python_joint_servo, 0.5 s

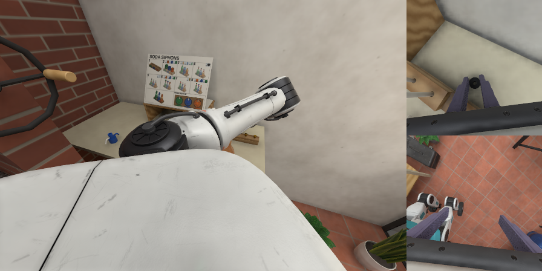R joints 18 109 14 128 -55 102 -138, 264 -352 298, 0 0 -100, 0 -100 0, 128. L joints 96 23 134 54 25 37 -124, 440 730 23, -8 49 -87, 99 16 0, 27. Torso joints 312. Base. Head 79 38. Camera 86 85 533, 15 77 -62, 98 -19 0
right.servo_j([0.314, 1.898, 0.243, 2.243, -0.959, 1.786, -2.414])
right.gripper.move(0.128)
left.servo_j([1.677, 0.397, 2.334, 0.934, 0.432, 0.651, -2.172])
left.gripper.move(0.027)
torso.move(0.312)
base.move(0.000, 0.000, 0.000)
head.move(1.380, 0.669)

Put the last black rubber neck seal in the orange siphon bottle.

right.servo_j([0.314, 1.900, 0.244, 2.241, -0.957, 1.787, -2.415])
left.servo_j([1.740, 0.361, 2.274, 0.973, 0.439, 0.723, -2.127])
left.gripper.move(0.016)
